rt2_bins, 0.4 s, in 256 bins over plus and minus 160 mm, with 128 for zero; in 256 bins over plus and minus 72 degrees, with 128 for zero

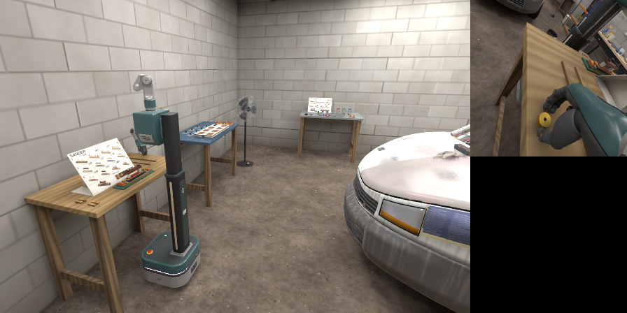R 463 -389 17, 0 1 -100, -86 51 1, 35, tips 15 22 124, 24 72 126, 6 72 125, -10 40 66, -21 39 59. Base. Camera -1025 1471 768, 29 -90 -33, -95 -30 0

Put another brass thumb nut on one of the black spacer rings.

0 128 128 128 128 128 128 200 128 133 128 128 121 128 128 123 128 128 128 128 128 128 128 128 128 128
